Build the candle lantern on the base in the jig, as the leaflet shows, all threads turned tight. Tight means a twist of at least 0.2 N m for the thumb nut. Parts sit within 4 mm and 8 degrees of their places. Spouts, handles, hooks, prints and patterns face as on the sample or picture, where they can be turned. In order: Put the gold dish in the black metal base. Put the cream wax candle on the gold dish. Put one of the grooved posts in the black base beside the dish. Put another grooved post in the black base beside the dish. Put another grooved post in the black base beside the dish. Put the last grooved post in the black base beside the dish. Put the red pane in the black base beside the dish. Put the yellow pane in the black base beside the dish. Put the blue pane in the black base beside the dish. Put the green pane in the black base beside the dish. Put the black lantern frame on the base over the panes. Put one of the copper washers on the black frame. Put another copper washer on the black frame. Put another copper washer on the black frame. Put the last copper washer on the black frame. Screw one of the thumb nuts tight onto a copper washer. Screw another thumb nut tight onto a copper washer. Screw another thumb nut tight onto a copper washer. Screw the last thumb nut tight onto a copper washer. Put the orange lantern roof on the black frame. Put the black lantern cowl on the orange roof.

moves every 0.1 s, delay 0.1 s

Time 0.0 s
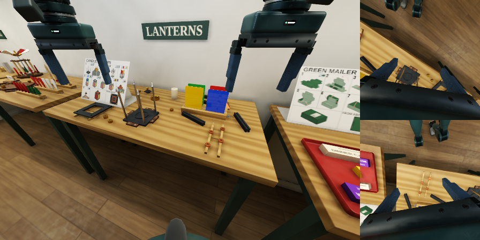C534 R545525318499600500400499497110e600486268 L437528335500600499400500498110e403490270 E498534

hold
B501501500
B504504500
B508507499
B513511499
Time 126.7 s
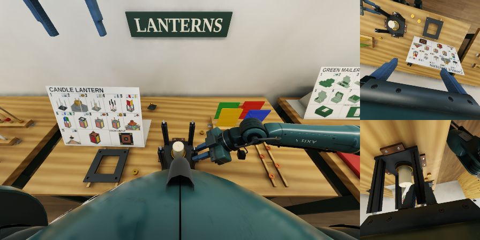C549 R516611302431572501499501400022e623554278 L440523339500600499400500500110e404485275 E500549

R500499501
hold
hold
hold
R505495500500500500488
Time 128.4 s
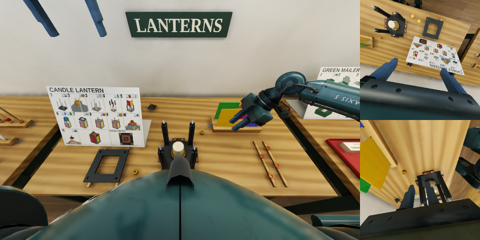C549 R559597330458591501499500400028e629542272 L440523339500600499400500500110e404485275 E500549

R546502546500500483500e484491527
R547502547500501483500
R546502546500501484500
R546501546501501485500
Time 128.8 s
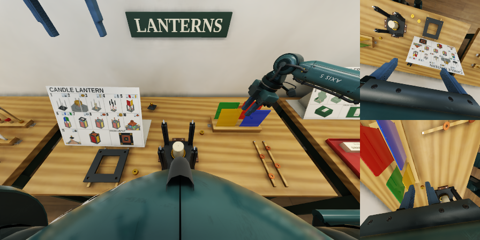C549 R579598350480598500498499400028e622539283 L440523339500600499400500500110e404485275 E500549

R543501544501501487500
R535501536500500490500
R524501526500500494500
R513501514501500496500
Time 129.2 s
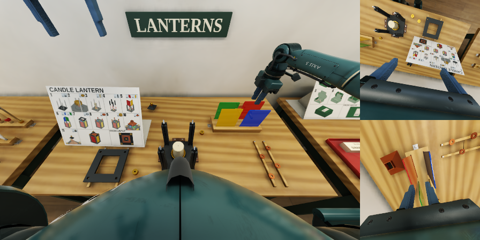C549 R597598367498600499497499400028e611538294 L440523339500600499400500500110e404485275 E500549

hold
hold
R500501501
hold
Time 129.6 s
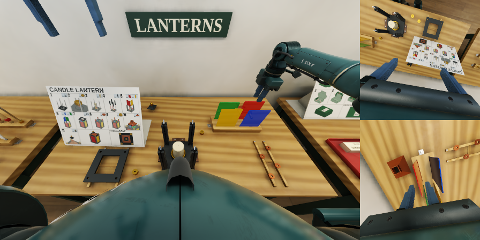C549 R601598371501600499498499400028e608538297 L440523339500600499400500500110e404485275 E500549

R500502501
R500507502500499500500
R500514502500498500500
R501519502
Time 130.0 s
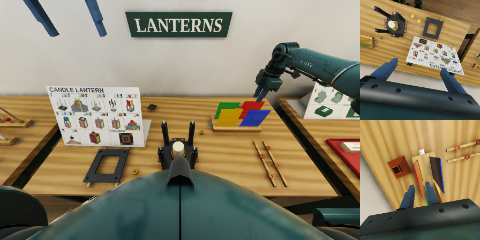C549 R601598371501600500498500400028e608539297 L440523339500600499400500500110e404485275 E500549

R501520501500499500500
R500517500
R499512500
R500506500
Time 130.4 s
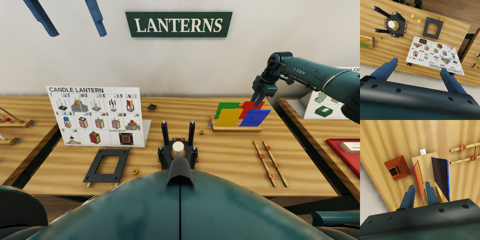C549 R601607372501600499500499400028e607542298 L440523339500600499400500500110e404485275 E500549

hold
hold
hold
R500500500500500500472
hold
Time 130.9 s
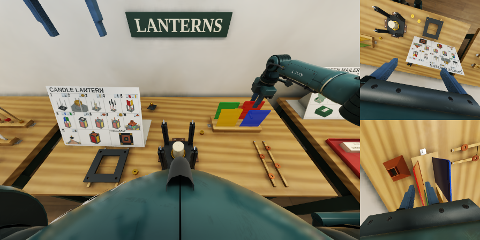C549 R601609372501600499500499400028e607543298 L440523339500600499400500500110e404485275 E500549

hold
hold
hold
hold
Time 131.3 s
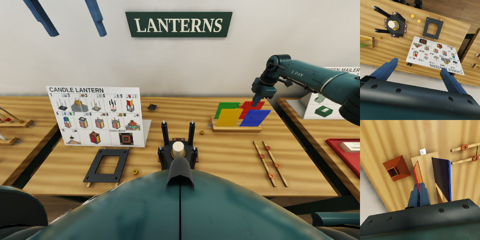C549 R601609371501600499500499400003e607543298 L440523339500600499400500500110e404485275 E500549

hold
hold
R500493501
R500485500
R500471500501498500500
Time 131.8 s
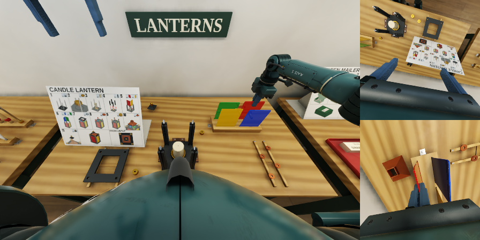C549 R601608371501600499500499400002e606543298 L440523339500600499400500500110e404485275 E500549

R500459501501495500500
R500448501501488500500
R500443499500480500500
R498441498499475500500
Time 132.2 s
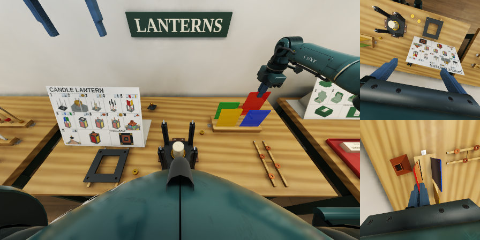C549 R601591372501600500509500400002e608536297 L440523339500600499400500500110e404485275 E500549

R495444497499473500500
R488451493500472500500
R480458487500471500500
R472469479500470500500e508484489
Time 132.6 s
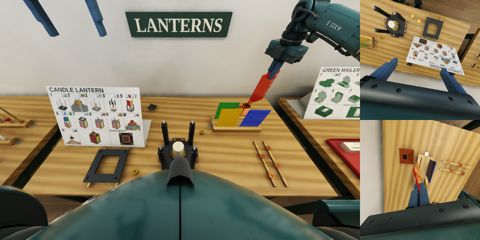C549 R598567370501600500547499412002e606525297 L440523339500600499400500500110e404485275 E500549

R464479474500468500500
R458489470499465500500
R454496468499463501500
R454500468499462501500
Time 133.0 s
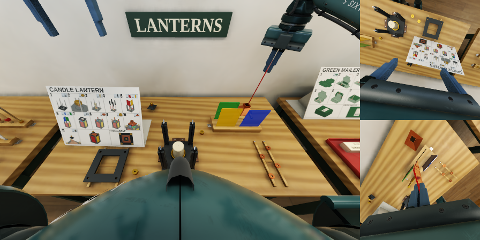C549 R585556361501600500580499439002e610520293 L440523339500600499400500500110e404485275 E500549

R454501468499461501500
R454501468500461501500
R454501468500462501500
R453500469499461500500
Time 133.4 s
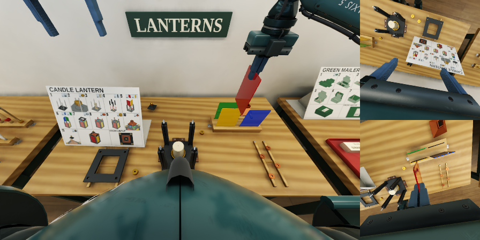C549 R563556346501600500600499501002e611521292 L440523339500600499400500500110e404485275 E500549

R453500468499461500500
R453501467499462501500e484494511
R452501467499462501500
R451500466500463501500
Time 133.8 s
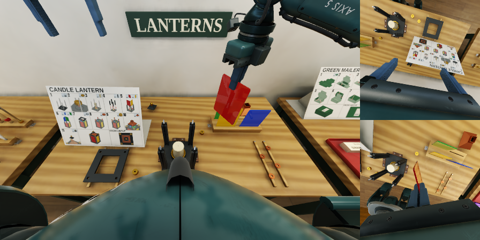C549 R542556332501600500582499557002e605520296 L440523339500600499400500500110e404485275 E500549

R450500466500464501500
R450500465499466500500
R451502465499469500500
R453507467500473500500
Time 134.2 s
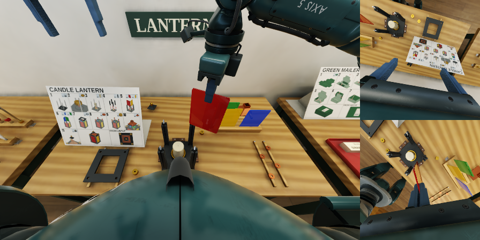C549 R520556317500600500539500592002e592518304 L440523339500600499400500500110e404485275 E500549

R457512470500477501500
R470517479499484501500
R484519489499490501500
R494514496500495500500
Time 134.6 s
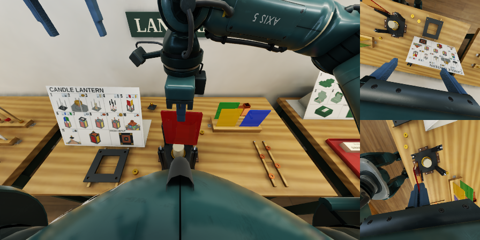C549 R502561304500600500505500600002e576518310 L440523339500600499400500500110e405485275 E500549

hold
hold
hold
R501501500498501503500
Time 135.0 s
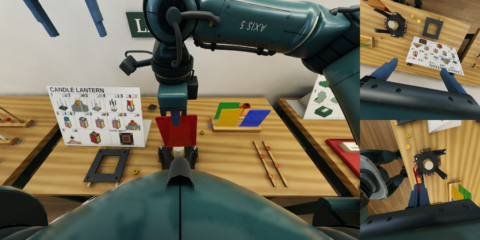C548 R500562303502600501500499600002e573518311 L440523339500600500400500500110e405485275 E500549

R500494499499500504500
R500490500499501505500
R501490501499501505500
R501494501
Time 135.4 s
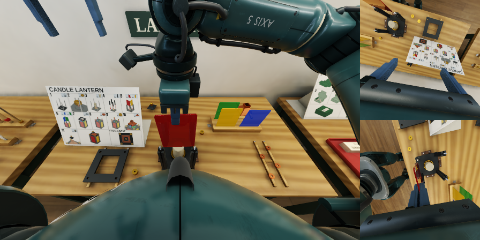C549 R499559302497600500500500600002e574518310 L440523339500600499400500500110e404485275 E500549

R501498501
hold
hold
hold
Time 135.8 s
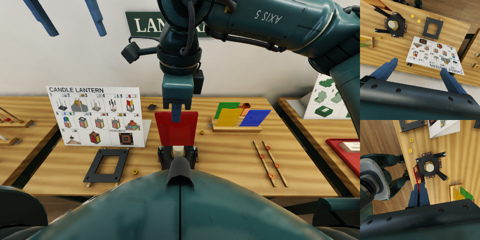C549 R500558303494600499500501600002e576519310 L440523339500600499400500500110e404485275 E500549

R500502500
R499505499
R499506499
R500505500
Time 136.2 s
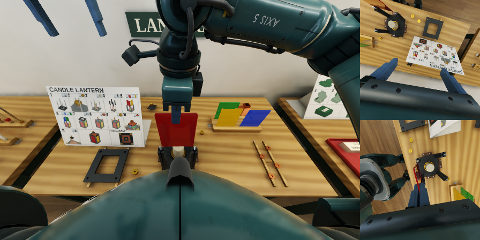C549 R499559302494600499500501600002e576519310 L440523339500600499400500500110e404485275 E500549

R500505500
R500506500
R500506500
R500505500
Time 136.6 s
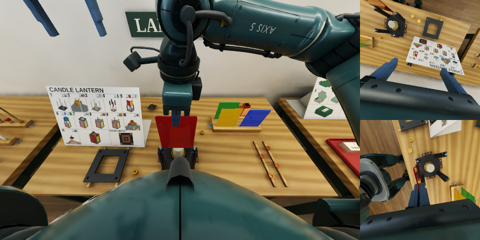C549 R499562302494600500500500600002e576520310 L440523339500600499400500500110e404485275 E500549

R500505500
R500506500
R500506500
R500505500
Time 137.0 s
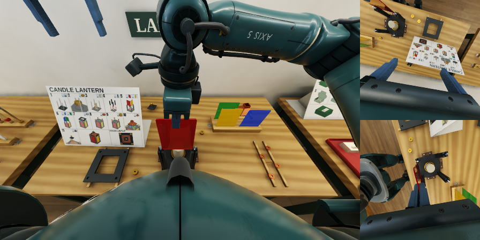C549 R499564302494600500500501600002e576522311 L440523339500600499400500500110e404485275 E500549

R500505500
R500504500
R500504500
R500505501
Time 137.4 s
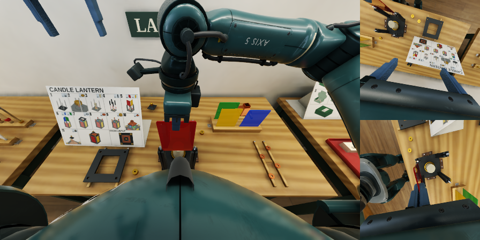C549 R499566302494600500500500600002e576523311 L440523339500600499400500500110e404485275 E500549

R500505501
R500500500
hold
hold
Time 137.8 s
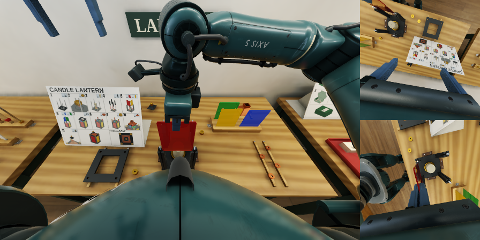C548 R500567303494600500500501600002e576524311 L440523339500600500400500500110e404485275 E500549

hold
hold
hold
R500491500
R499483500500500501500
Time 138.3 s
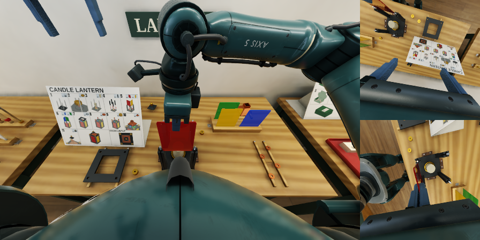C549 R500567302494600499500501600002e576523311 L440523339500600499400500500110e404485275 E500549

R499480500
R500482500
R500489500
hold
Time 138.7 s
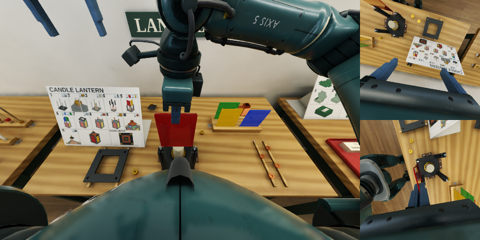C549 R499559303493600500500500600002e576520310 L440523339500600499400500500110e404485275 E500549

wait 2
R500501500
R500503499
R500505499
R500506500
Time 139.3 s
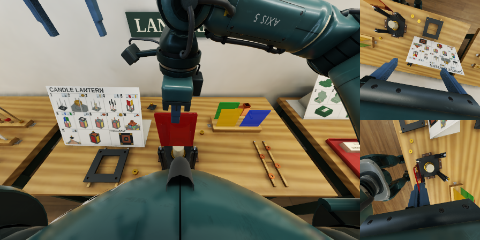C549 R499559303493600500500500600002e576519310 L440523339500600499400500500110e404485275 E500549

R500505500
R500505500
R500505500
R500505500
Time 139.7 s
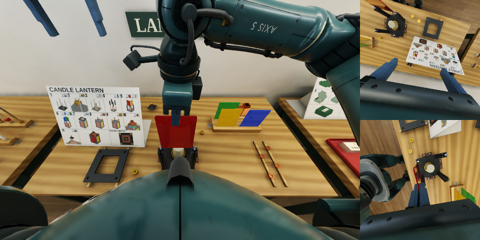C549 R499561302493600500500500600002e576521310 L440523339500600499400500500110e404485275 E500549

R500505500
R500506500
R501506500500500499500
R501505500
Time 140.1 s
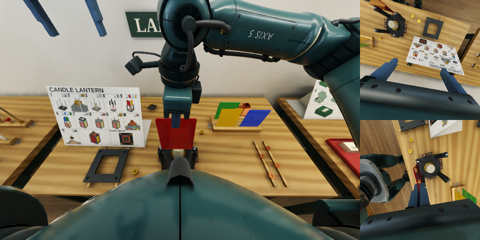C549 R499564302493600500500500600002e576522311 L440523339500600499400500500110e404485275 E500549

R500504500
R500504500
R500505500
R500505500
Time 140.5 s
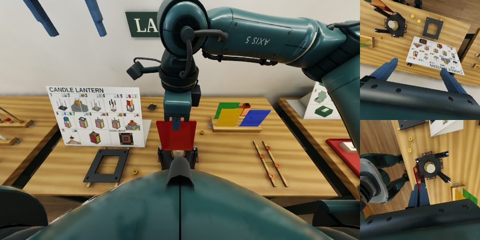C549 R499566302494600500500500600002e576523311 L440523339500600499400500500110e404485275 E500549

R500504500
R500505500
R500500500
hold
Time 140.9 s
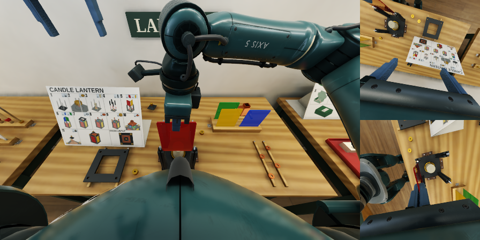C548 R499567303493600500500500600002e576524311 L440523339500600500400500500110e404485275 E500549

hold
R500500500
hold
hold
R499491500
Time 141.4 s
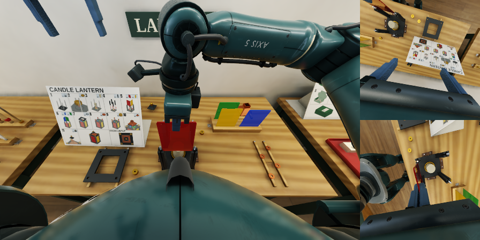C549 R500567302494600500500500600002e576524311 L440523339500600499400500500110e404485275 E500549

R499483500
R500480500
R500483500
R500490500
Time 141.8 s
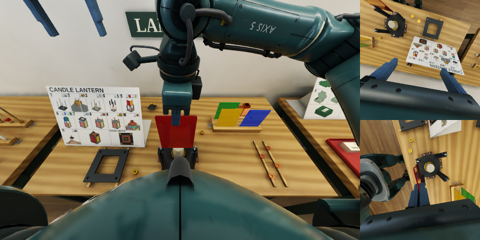C549 R499560302494600500500500600002e576521310 L440523339500600499400500500110e404485275 E500549

hold
R500499500
hold
R500500500
R500503500
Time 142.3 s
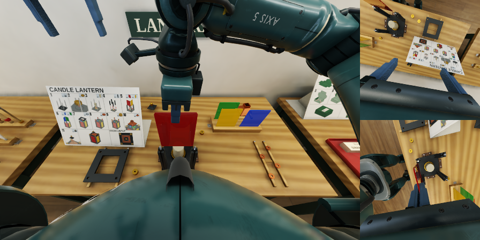C549 R499558302494600500500501600002e575519310 L440523339500600499400500500110e404485275 E500549

R500505499
R500505500
R500505500
R500505500500500501500
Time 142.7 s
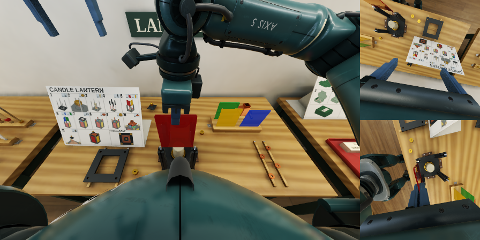C549 R499560302494600500500500600002e575520310 L440523339500600499400500500110e404485275 E500549

R501505500
R501505500
R500505500
R499505501501500500500
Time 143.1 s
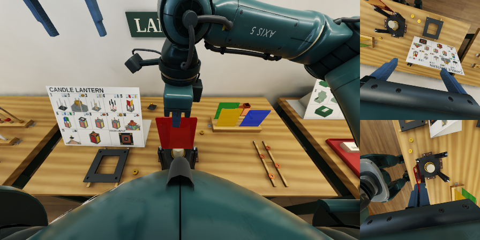C549 R499563302493600500500500600002e576522310 L440523339500600499400500500110e404485275 E500549

R500505501
R501505500
R501505500
R500505500
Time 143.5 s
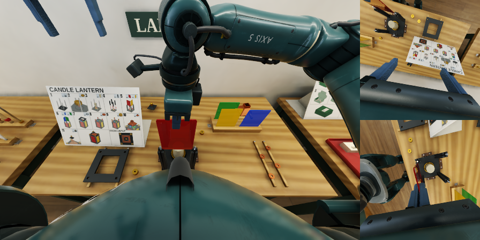C549 R500565302493600500500500600002e576523311 L440523339500600499400500500110e404485275 E500549

R500505500
R500504500
R500504500
R500504500
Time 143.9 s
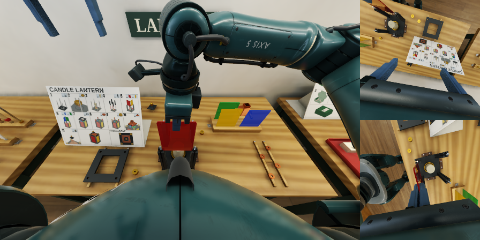C549 R500567303493600500500500600002e577524311 L440523339500600499400500500110e404485275 E500549

R500504500
hold
R500501500
hold
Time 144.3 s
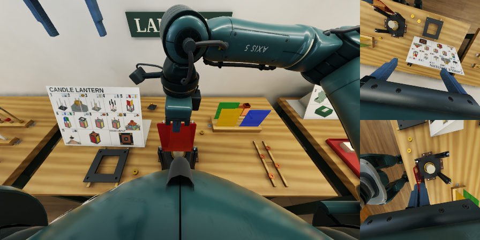C549 R500569303493600500500500600002e577525311 L440523339500600499400500500110e404485275 E500549

hold
R500511500
R500523500
R500530500
R500532500
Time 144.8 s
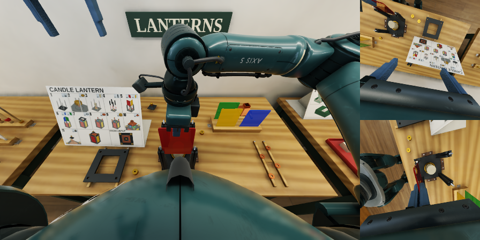C549 R500575303493600501500499600002e577527311 L440523339500600499400500500110e404485275 E500549

R500532500
R500532500
R500533500
R500533500
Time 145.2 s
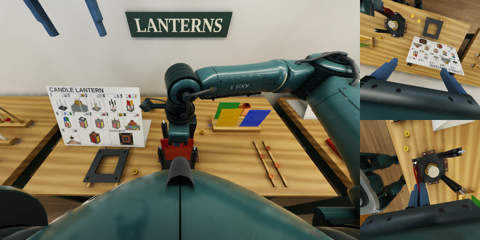C549 R500590303493600501500499600002e577535312 L440523339500600499400500500110e404485275 E500549

R500532499
R500530499
R500524499
R499515499
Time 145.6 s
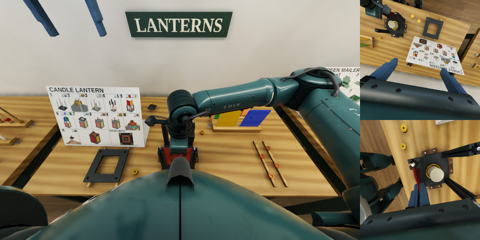C549 R500604302494600501501499600002e577543312 L440523339500600499400500500110e404485275 E500549

R499507499
hold
hold
hold
R500500499499500501524
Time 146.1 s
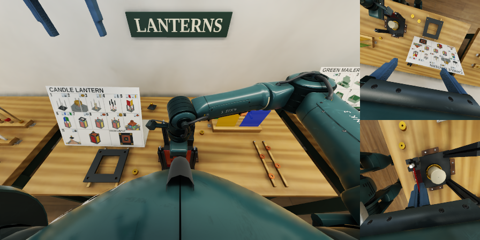C549 R500607302494600501500499600002e577546312 L440523339500600499400500500110e404485275 E500549

hold
hold
hold
hold
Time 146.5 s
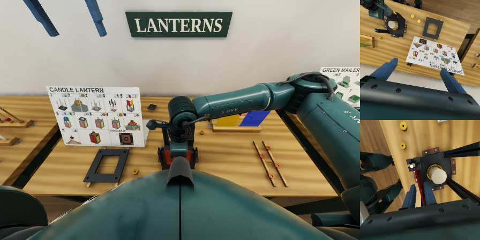C549 R500607302493600500500500600021e577546312 L440523339500600499400500500110e404485275 E500549

hold
hold
hold
R500494500
R500487500500500500503
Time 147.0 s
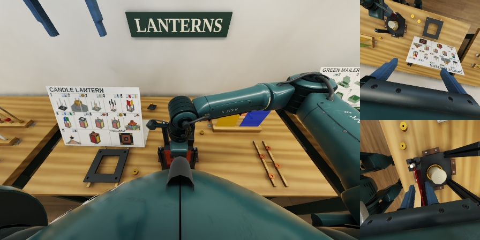C549 R500607302493600500500500600026e577546312 L440523339500600499400500500110e404485275 E500549

R501478501
R504471503
R514470511
R525474521
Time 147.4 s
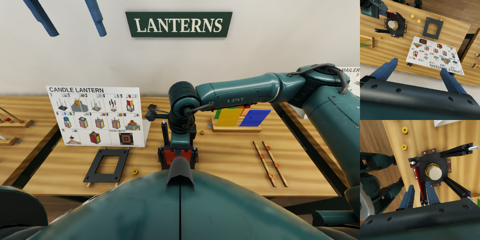C549 R501596303493600500501500600029e579541312 L440523339500600499400500500110e404485275 E500549

R535482529500500499500e533487488
R540489534500500498500
R542494536
R543497536500500498500
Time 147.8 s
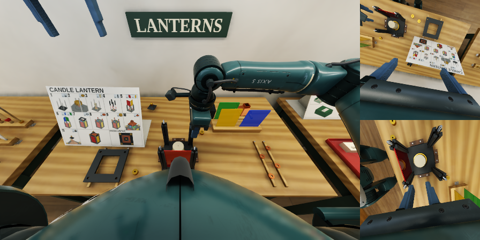C549 R515589315494600500501500600029e592536307 L440523339500600499400500500110e404485275 E500549

R544499536
R544500536500500498500
R543502536
R543505536501500498500
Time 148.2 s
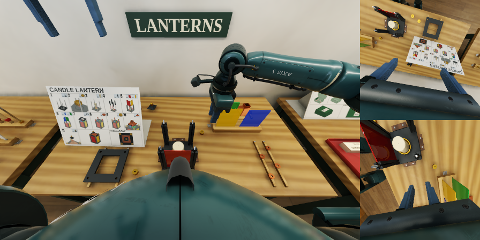C549 R537589332497600499501501600029e604536300 L440523339500600499400500500110e404485275 E500549

R543509535501500498500
R542512535
R540514534500500499500
R538515532500500498500
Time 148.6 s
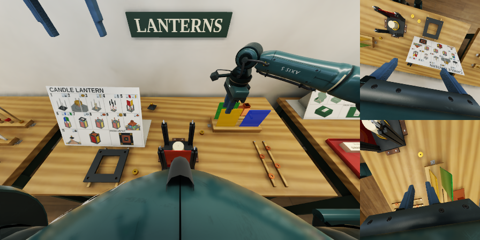C549 R555593348498600500501500600029e609538296 L440523339500600499400500500110e404485275 E500549

R531513526
R521509518e499500501
R510505509
hold
